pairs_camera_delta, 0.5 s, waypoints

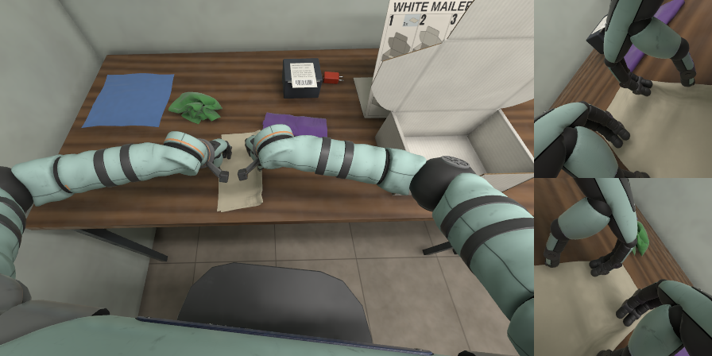R -31 -49 635, 1 47 88, -41 -80 43, 40, tips 13 13 104, 17 65 105, 4 66 105. L -120 -40 634, 1 48 88, -28 84 -45, 40, tips 13 -13 105, 17 -66 105, 4 -66 105. Base. Head 6 54. Camera 565, -1 -47 -88

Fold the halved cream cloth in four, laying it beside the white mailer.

R: position x=+0 y=+6 z=+12 rotation rx=+0.0 ry=+0.5 rz=-0.3 grip=-1 thumb thumb_x=+0 thumb_y=+0 thumb_z=+0 index index_x=+0 index_y=+0 index_z=+0 middle middle_x=+0 middle_y=+0 middle_z=+0 | L: position x=+1 y=+5 z=+11 rotation rx=-0.1 ry=-0.5 rz=-0.1 grip=-1 thumb thumb_x=+0 thumb_y=+0 thumb_z=+0 index index_x=+0 index_y=+0 index_z=+0 middle middle_x=+0 middle_y=+0 middle_z=+0 | base forward=+0 left=+0 turn_left=+0.0
